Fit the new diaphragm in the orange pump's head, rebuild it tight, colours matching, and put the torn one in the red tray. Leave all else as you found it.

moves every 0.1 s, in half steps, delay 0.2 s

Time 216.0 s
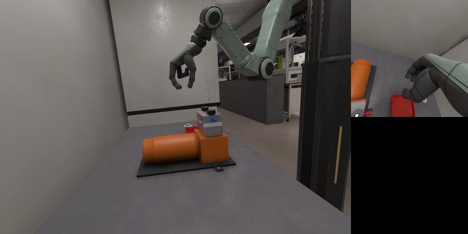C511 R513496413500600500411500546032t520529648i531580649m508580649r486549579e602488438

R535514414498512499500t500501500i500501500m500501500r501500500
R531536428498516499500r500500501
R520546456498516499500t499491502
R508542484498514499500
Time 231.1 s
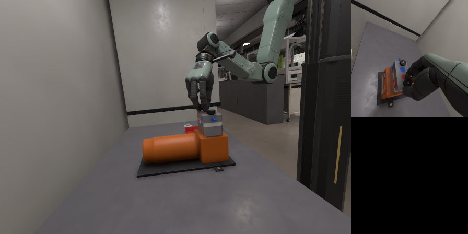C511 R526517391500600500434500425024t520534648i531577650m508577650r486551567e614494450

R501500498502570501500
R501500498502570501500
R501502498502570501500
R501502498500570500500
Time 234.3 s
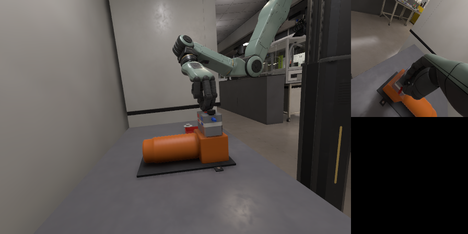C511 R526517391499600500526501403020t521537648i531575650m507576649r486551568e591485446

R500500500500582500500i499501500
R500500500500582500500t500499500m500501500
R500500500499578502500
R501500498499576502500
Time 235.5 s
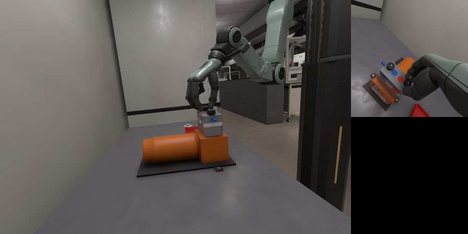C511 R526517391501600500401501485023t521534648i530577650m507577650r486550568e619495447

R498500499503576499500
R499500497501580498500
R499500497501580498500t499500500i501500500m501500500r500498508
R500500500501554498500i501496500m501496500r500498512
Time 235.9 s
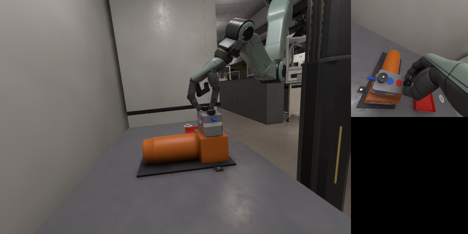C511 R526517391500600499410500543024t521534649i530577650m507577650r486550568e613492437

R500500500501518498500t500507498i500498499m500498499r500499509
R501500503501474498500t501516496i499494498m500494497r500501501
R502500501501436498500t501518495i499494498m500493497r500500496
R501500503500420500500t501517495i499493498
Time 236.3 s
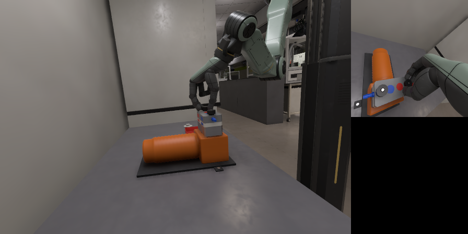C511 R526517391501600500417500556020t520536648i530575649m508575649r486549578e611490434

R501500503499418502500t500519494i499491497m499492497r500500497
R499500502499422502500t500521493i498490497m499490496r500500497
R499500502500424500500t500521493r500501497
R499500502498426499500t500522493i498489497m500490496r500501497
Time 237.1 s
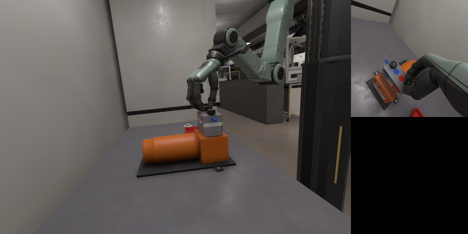C511 R527517391500600501415501448017t521538648i530574649m508575649r486550569e618495449

R497500501500428500500t499522492r500501499
R497500501498424499500
R497500501498422499500
R497500501500418500500
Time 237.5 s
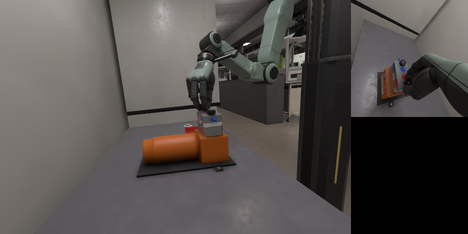C511 R527517391499600501454500411017t521538648i530574649m508575649r486551568e609493450

R497500501501416498500
R497500501499416497500
R497498501498432499500
R497498501498466499500
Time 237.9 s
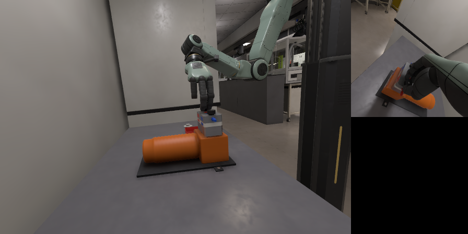C511 R526517391499600501515501401017t521538648i530574649m508575649r486551568e594486447

R498498499500490500500t498522492
R498498499500498500500
hold
R498500499t499512497i499494498m500495498
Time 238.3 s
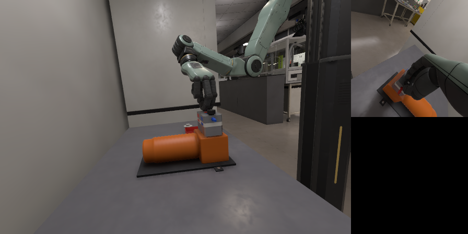C511 R526517391499600500530500405017t520538648i530574650m508575649r486551568e590484445

R498500499500502500500t500501500i500499500m500499500
R498500499500518500500t500499500i500501500m500501500
R500500500500550500500
R500500500500574500500t500500499i500501500m500501500
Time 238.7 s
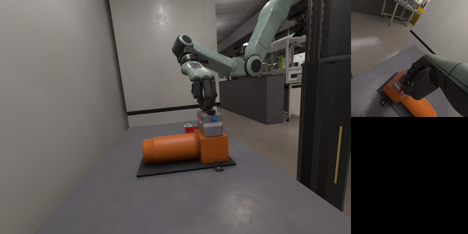C511 R526517391500600500524500403020t521536648i531575650m508576649r486551568e592485446

R502500501500582500500i500501500m500501500
R501500498500582500500
R501500498499578502500t501500500
R501500498501574503500
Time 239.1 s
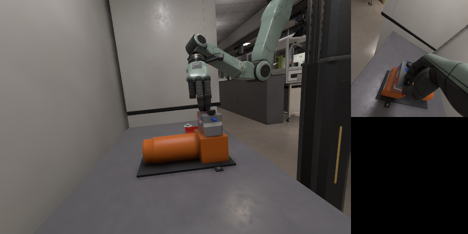C511 R526517391501600500466501406023t520535648i531577650m508577649r486551568e606491449

R501500498502572501500
R501500498500570500500t501501500
R501502498500570500500
R500502500502568501500
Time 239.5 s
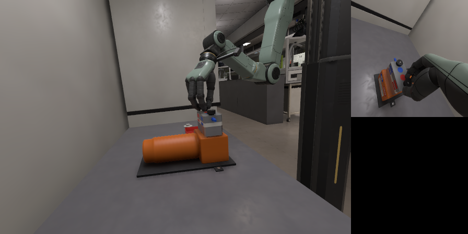C511 R526517391501600500421501439023t521535648i531577650m508577649r486551568e616495450

R501500498502568501500t501502500
R501500498502570501500
R501502498503572499500
R499502497503576499500
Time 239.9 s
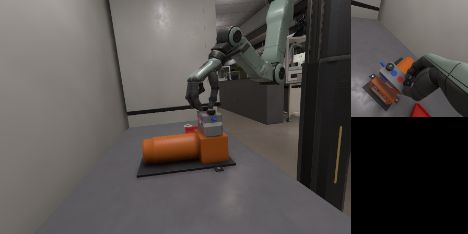C511 R526516391500600500401500487023t521535648i531577650m508577649r486551568e619495446

R499502497503578499500
R499502497501582498500
R499500497501578498500t499499500i500499500r500497512
R500500500503546499500i500495500m500496500
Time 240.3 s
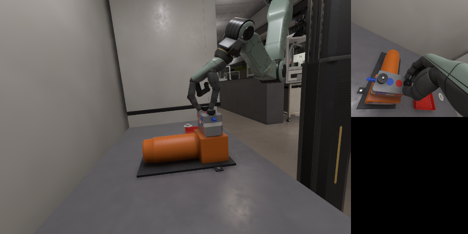C511 R526517391500600499411500546023t521535648i531577650m508577649r486551568e613491437

R500500500503508499500
R502500501501466498500i500499500m500499500
R502500501501432498500t500509499i499498499m500498499r500500499
R502500501501420498500t501518495i499493497m500494497r500500496
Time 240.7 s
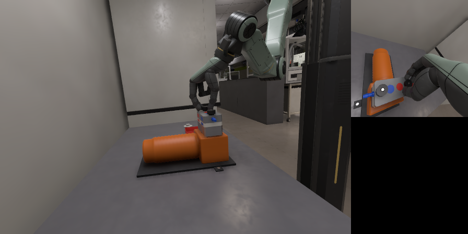C511 R526517391500600500416500554022t520534648i531574650m508575650r486548580e612490434

R502500501500420500500t502524492i498489496m500491496
R499500502499424502500i498488496m500490496r500500496
R499498502497426501500t501522493i498487496m500489496r500500497
R499498502498428499500r500500497
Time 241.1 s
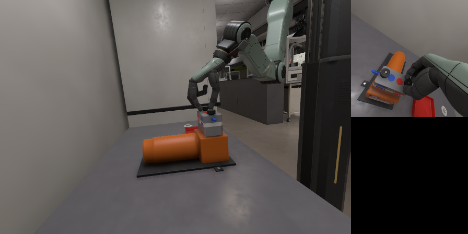C511 R526517391500600501400500497017t521538648i530574649m508574649r486548575e618494445

R499498502500428500500r500501497
R499500502500430500500i498488496r500501497
R499500502498430499500
R499498502498430499500m499490496r500501497
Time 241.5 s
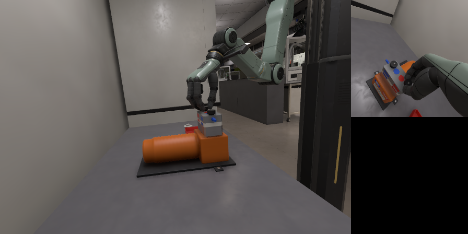C511 R526517391500600501416500445017t521537648i531574650m508574649r486549572e617495449

R499500502498428499500
R499500502498426499500
R499498502501422498500t500522492r500502498
R499500502501418498500
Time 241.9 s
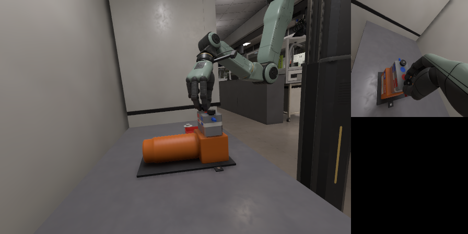C511 R526517391499600500457500410017t521538648i531574650m508574649r486550569e609493450

R497500501499416497500
R497498501499416497500t500521493i498489496
R499498502501438498500t500510497i499494498m500495498
Rt500499500i500499500m500499500
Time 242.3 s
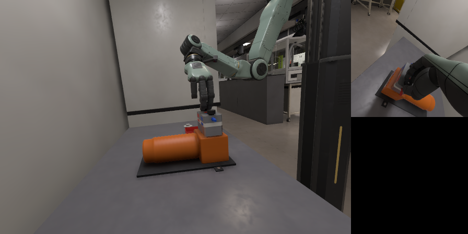C511 R526517391499600500518500402017t521538648i531574650m508574649r486552567e593486446

R500498500501518498500i500501500m500501500
R502500501501556498500t499499500
R501500503500576500500i500501500m500501500
R500500500500582500500t500499500i500501500m500501500
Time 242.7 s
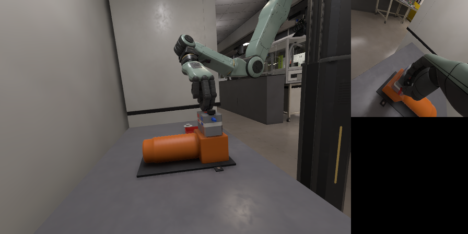C511 R526517391500600501509501400021t521535648i531576650m508576649r486552567e595487447

R501500498500582500500
R501500498499578502500
R500500500499574502500
R502500501502572501500
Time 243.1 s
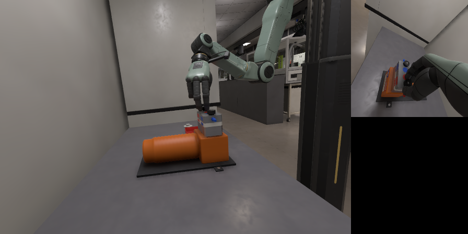C511 R526517391500600500450500414023t521534648i531577650m508576650r486552567e610493450

R503500499502570501500
R501502498502570501500t500501500
R499502497502568501500
R501502498500568500500
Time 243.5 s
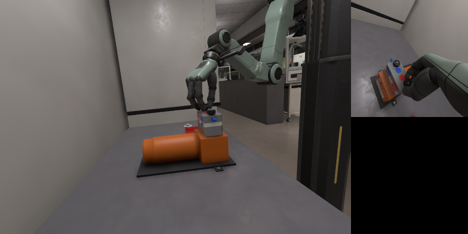C511 R526516391500600500412500452023t521534648i531577650m508577650r486552567e618495449

R501500498500570500500
R501500498502574501500
R499502497503576499500
R499502497501578498500
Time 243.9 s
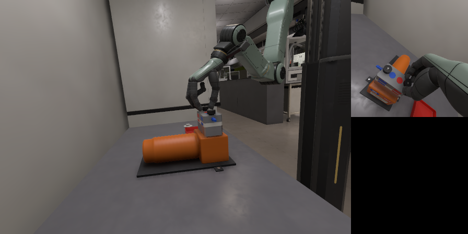C511 R526516391500600500400500505023t521535648i531577650m508577650r486552567e618494444

R499500497501582498500
R501500498501572498500t499499500i500498500m501498500r500496513
R500500500503540499500t499500500i499499500m501500500
R500500500501500498500t500509498i499496499m500496499r500498509
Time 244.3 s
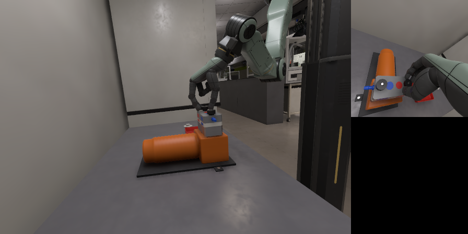C511 R526517391500600499419500559023t520534648i531576650m508576650r487551570e611490433

R502500501501458498500t501518495i499492497m499493497r500501498
R501500503501428498500m499492497r500500496
R501498503500418500500t501517495i499492498m500492497r500500496
R501498503500420500500t501520494i498491497m500491496r500500497
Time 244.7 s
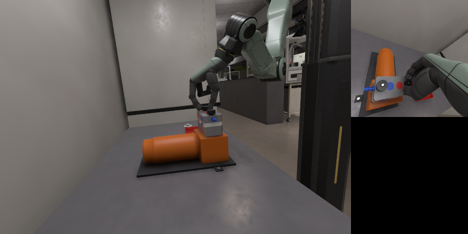C511 R526517391501600500407500538018t521537648i531574649m508575649r486549576e614492438

R499498502500424500500t501522493i498490497m500490496r500500497
R499500502500426500500r500501497
R499498502497426501500t500523493i498489497m499489496r500501497
R499498502497428501500r500501497
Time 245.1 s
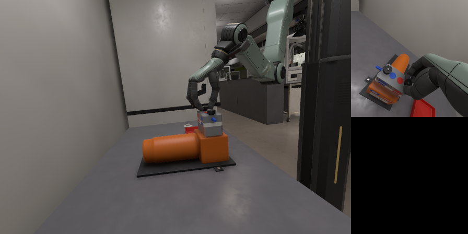C511 R526517391501600501402501480017t521538648i531574649m508574649r486549572e618495447

R498500503498430499500
R498500503500430500500r500501498
R497500501500430500500
R496500502498428499500
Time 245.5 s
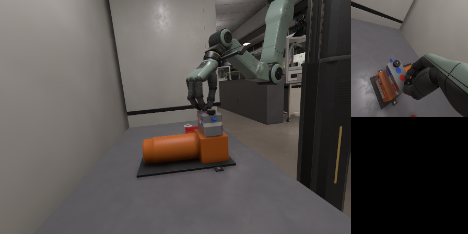C511 R527517391500600501426501433017t521538648i530574650m507574649r486550569e616494450

R496500502498424499500t499521493r500501499
R497500501500420500500
R497500501500418500500
R497500501499416497500
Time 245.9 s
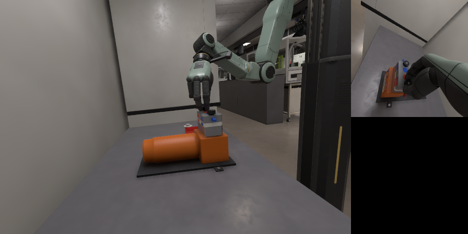C511 R527517391499600501474501403017t521538648i530574650m507574649r486551568e605491449

R496500500499418497500t499520493i499490497m500490496
R496500500499444497500
hold
R498498499500496500500
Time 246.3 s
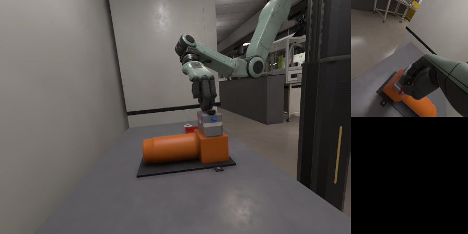C511 R526517391500600500528500404017t520538648i531574650m507574649r486551568e591484445

hold
Rt499517494i498492497m500492496
Rt500507498i499497499m500496499
R498500499500504500500t501500500i500501500m500501500
R498500499500530500500t500499500
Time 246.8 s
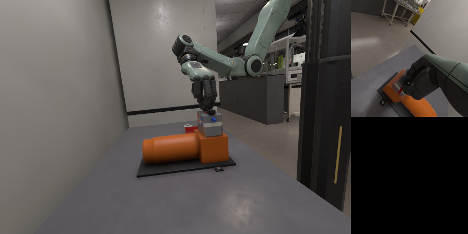C511 R526517391500600500530500405017t520538648i531574650m507575649r486551568e590484445

R497500501500560500500i500501500m500501500
R500500500500576500500t499500500i500501500m500501500
R502500501500580500500t500499500i500502500m500502500
R503500499500578500500t500498500
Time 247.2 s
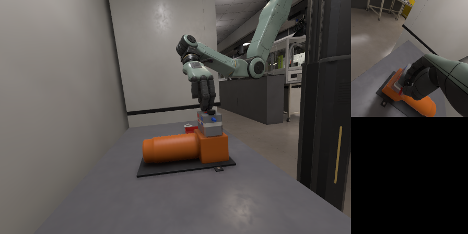C511 R526517391500600500499500400021t520536648i531576650m507576650r486551568e600489448

R501500498500576500500
R501500498501574503500t500500499
R500500500501570503500t500501500i500501500r500498505
R500500500500568500500t500500501r500499506
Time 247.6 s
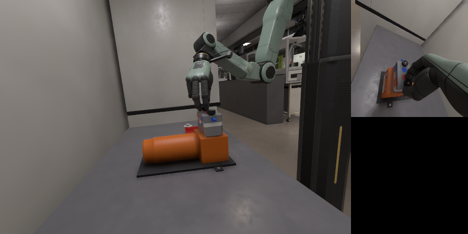C511 R526516391501600500443501418025t520534648i531578650m508578650r486551568e613494450

R501502498500570500500t500499501r500499506
R501502498502570501500r500499506
R501502498502568501500
R501500498502566501500t500502500i500499500m501499500r500499505
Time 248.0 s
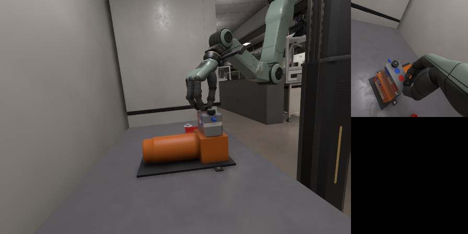C511 R526516391500600500409500459025t520534649i531578650m508578650r486550574e619495449

R501500498503544499500t500506500i500495500m501496500
R501502498501514498500m500495500
R500502500501478498500t500503499i499499500m500499500
R499502502500446500500t501510497i499497499m500497498r500500498
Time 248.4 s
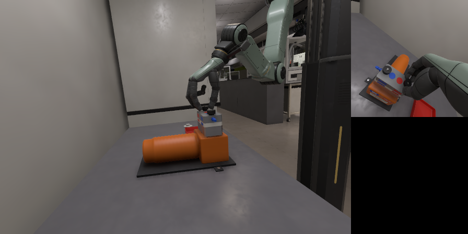C511 R526516391500600500400500496021t519535649i531576650m508576650r487549579e618494445

R499502502500432500500t502518494i498493497m500493496r500500496
R499500502500430500500t501523492i499491496m499491496
R499500502500430500500t501524492i499490496m499491496r500500496
R497500501498428499500t501524492i498488497m499490496r500500497
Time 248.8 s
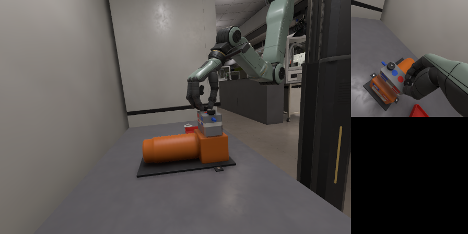C511 R527517391500600501409501458018t521538648i530575650m508575649r487549577e618495449

R497498501498428499500m500490496r500500497
R497498501498426499500i498489497r500501497
R498500499500424500500t500523492r500501497
R498500499500422500500r500501497
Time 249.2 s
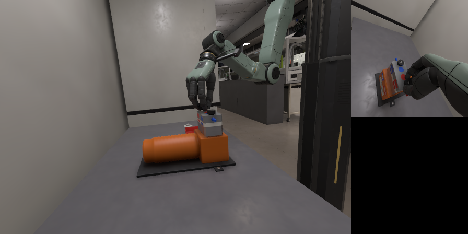C511 R527517391500600501444501417017t521538648i530575650m507575649r487549573e610493450

R498500499498418499500
R498500499499418497500r500501497
R498498499501422498500t500519494i499491497m500492497r500501498
R498498499500450500500t500507498i500497499m500497499r500500501
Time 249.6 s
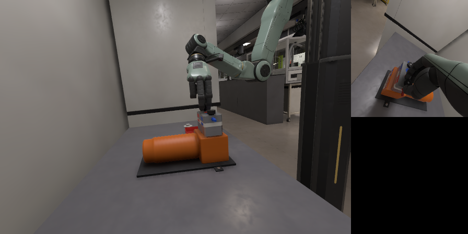C511 R526517391499600500501500400017t520538648i531575650m508575649r486550570e596487447

R498498499500488500500t500499500i499500500m500500499
R500498500501530498500i499501500m500501500
R500500500501564498500t499500500m500501500
R500500500500580500500t500500499i500501500m500501500
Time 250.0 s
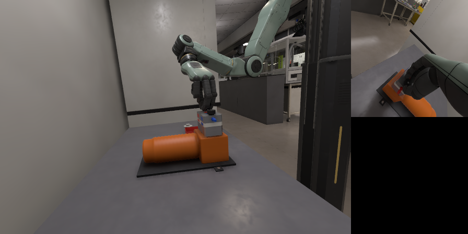C511 R526516391499600500525501403020t520536649i531576650m508576649r487550570e593485446

R503500499499584502500t500499500i500501500m500501500
R503500499499580502500m500501500
R501500498500576500500
R501500498500574500500m500499500
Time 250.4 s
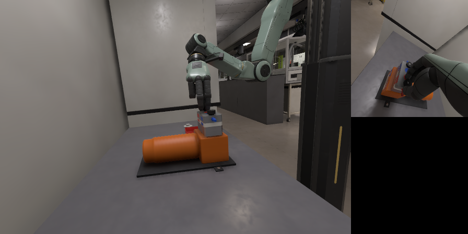C511 R526516391500600501466501406023t520535648i531577650m508577649r487550570e608492449

R501502498501570503500m500499500
R501502498502570501500
R503500499500570500500
R501500498502568501500
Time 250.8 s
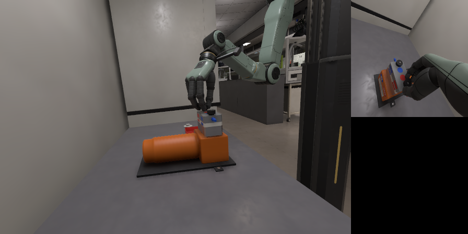C511 R526516391500600500421500439024t520534649i530578650m508577649r487550570e617495449

R501502498502570501500
R500502500502572501500m500501500r500499501
R500502500503574499500
R499502497501576498500
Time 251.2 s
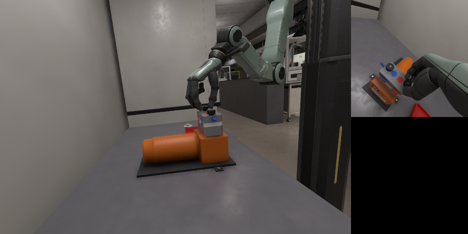C511 R526516391500600500401500488023t520534649i530578650m508576649r487550570e618494446

R499502497501578498500
R501500498503582499500t501500499
R501498498503564499500t500501500i500496500m500498501r500499509
R501500498501528498500t500501500i500495500m500496501
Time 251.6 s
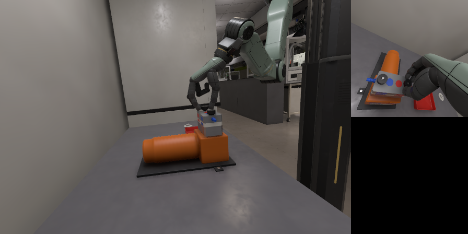C511 R526516391500600499411500545024t520534649i530578650m508577649r487549571e612491435

R500502500501486498500t500499500
R501500503501446498500t500505499i500498499m500499499r500500501
R502500501501424498500t501515496i499495498m500495497r500501497
R502500501500420500500t502524493i498490497m500492496r500500496
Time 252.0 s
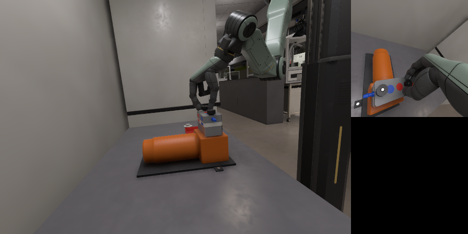C511 R526516391500600500416500554021t520534649i531574650m508575650r487548580e612491436

R502500501500420500500t501524492i498488496m500491496
R500500500500424500500i498487496m500490496r500500497
R499500502497426501500r500500497
R499500502497428501500r500500497
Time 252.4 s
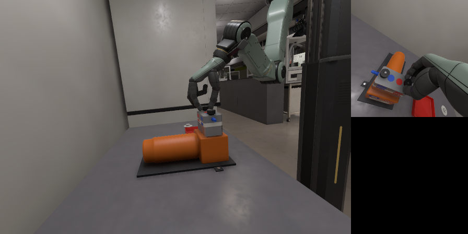C511 R527516391501600501400501496018t520538648i530574650m508574649r487548576e618494446

R499500502500430500500r500501497
R500500500500430500500m499490496r500501497
R500500500498430499500
R499500502498430499500r500501497
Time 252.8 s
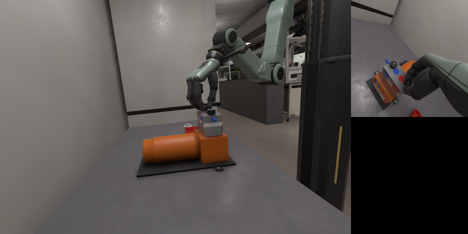C511 R526516391500600501416500445017t520538648i531574650m508574649r487549572e617495450

R497500501500428500500
R497500501500424500500
R497500501501420498500i498487495r500502498
R499500502501418498500
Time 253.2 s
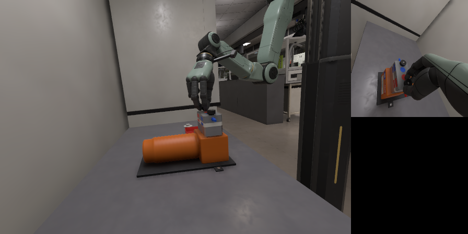C511 R526516391499600501457500409017t520538648i531574650m508574649r487550569e607492449

R499498502499418497500
R500494500499428497500
R500492500501456498500
R500494500501484498500
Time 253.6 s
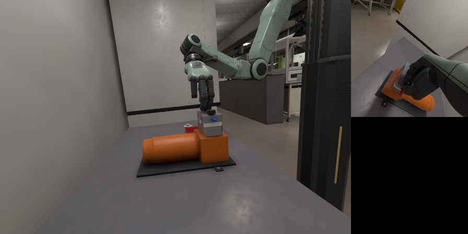C511 R526516391499600500517500402017t520538648i531574650m508574649r486552567e592485446

hold
hold
hold
R500498500
